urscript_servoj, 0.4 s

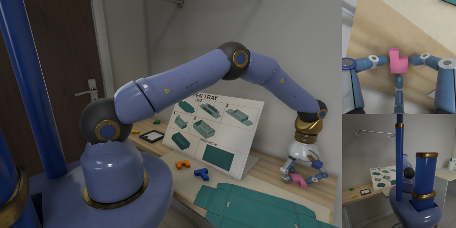R joints 16 63 -11 63 12 55 -129, 617 -224 11, 0 0 -100, -19 98 0, 51, tips 0 -34 135, 29 17 134, -29 17 134. Torso joints 490. Base. Camera -40 -386 439, 55 77 -32, 80 -59 -3
servoj([0.2847, 1.1044, -0.1888, 1.0979, 0.2028, 0.9548, -2.2478])
rq_move(163)
set_thumb([0.000, -0.034, 0.135])
set_index([0.029, 0.017, 0.134])
set_middle([-0.029, 0.017, 0.134])
set_torso([0.490])
set_base([0.000, 0.000, 0.0000])

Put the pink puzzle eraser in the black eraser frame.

servoj([0.2852, 1.1066, -0.1876, 1.0991, 0.2023, 0.9499, -2.2478])
rq_move(185)
set_thumb([0.000, -0.031, 0.133])
set_index([0.021, 0.012, 0.133])
set_middle([-0.021, 0.012, 0.133])
